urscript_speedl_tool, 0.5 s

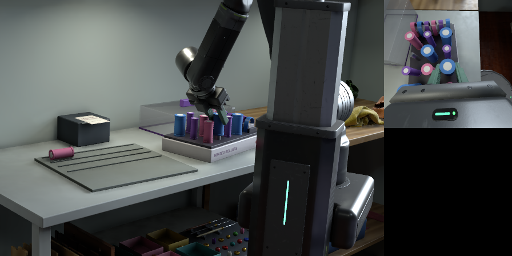R 100 403 1808, 39 77 51, 80 0 -60, 33. Base. Camera 514, 1 23 97, 100 -6 0

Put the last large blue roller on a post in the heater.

speedl(in_tool([-0.017, 0.000, 0.021, 0.00, 0.01, 0.00]), a=5)
rq_move(143)
set_base([0.000, 0.000, 0.000])
